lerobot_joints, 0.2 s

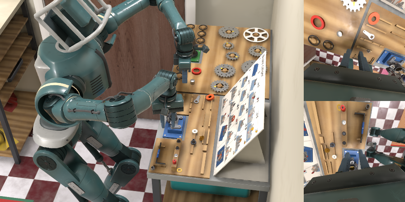R joints 119 28 -116 112 -70 73 -31, 395 -95 107, 0 -3 -100, -96 -28 1, 26. L joints 106 49 -105 112 -81 83 68, 421 197 91, -1 0 -100, 12 -99 0, 24. Torso joints 362. Base. Camera 630 -1411 1428, -16 73 -67, 98 17 -5
{"right_j1.pos": 118.5, "right_j2.pos": 28.3, "right_j3.pos": -115.5, "right_j4.pos": 112.0, "right_j5.pos": -70.5, "right_j6.pos": 73.3, "right_j7.pos": -31.3, "right_grip.pos": 24, "left_j1.pos": 106.0, "left_j2.pos": 48.8, "left_j3.pos": -105.5, "left_j4.pos": 112.0, "left_j5.pos": -81.2, "left_j6.pos": 83.2, "left_j7.pos": 68.1, "left_grip.pos": 22, "t1.pos": 362.3, "forward.pos": 0.0, "left.pos": 0.0, "turn_left.pos": 0.0}

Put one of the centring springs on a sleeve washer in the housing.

{"right_j1.pos": 121.1, "right_j2.pos": 39.9, "right_j3.pos": -118.6, "right_j4.pos": 118.1, "right_j5.pos": -72.6, "right_j6.pos": 74.4, "right_j7.pos": -34.2, "right_grip.pos": 24, "left_j1.pos": 102.8, "left_j2.pos": 40.9, "left_j3.pos": -106.9, "left_j4.pos": 110.4, "left_j5.pos": -83.3, "left_j6.pos": 78.8, "left_j7.pos": 83.0, "left_grip.pos": 22, "t1.pos": 362.5, "forward.pos": 0.0, "left.pos": 0.0, "turn_left.pos": 0.0}
